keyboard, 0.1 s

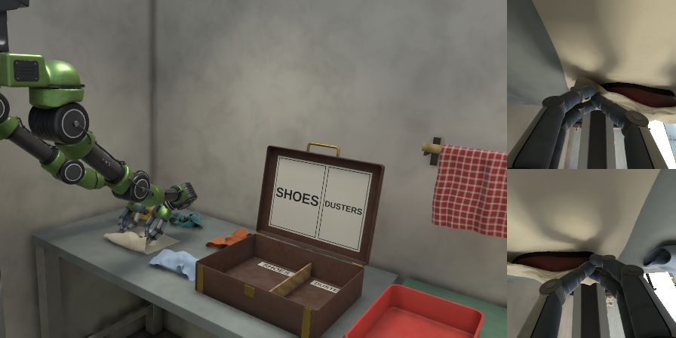R -397 708 1696, -38 77 -52, 81 1 -59, 0, tips 0 -4 145, 12 6 147, -12 1 146. L -522 712 1784, -37 77 -52, 81 0 -59, 0, tips 0 8 144, 12 -3 146, -12 1 145. Base. Camera 1532, 1 23 97, 100 -5 0

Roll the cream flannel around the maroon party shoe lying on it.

R> z10 thumb 0 -11 2 index 0 10 1 middle 0 10 1 L> z13 thumb 0 10 2 index 0 -12 1 middle 0 -10 1
